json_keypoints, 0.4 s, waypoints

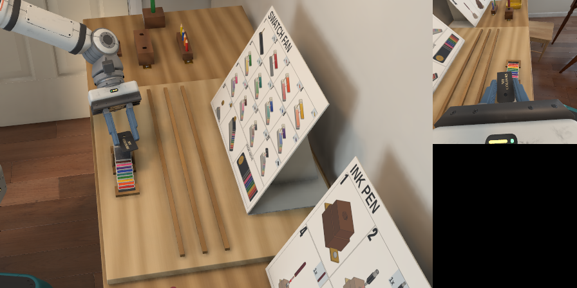R 554 29 83, 35 -68 -64, -90 -45 -2, 35. Camera 861 -1154 1003, -7 79 -61, 100 9 0
{"arm": {"points": [511.6, 110.5, 160.3, 578.2, 41.1, 83.6, 529.1, 16.7, 82.6]}}

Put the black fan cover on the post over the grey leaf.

{"arm": {"points": [511.9, 127.9, 156.2, 559.9, 46.7, 78.7, 516.9, 34.2, 78.1]}}
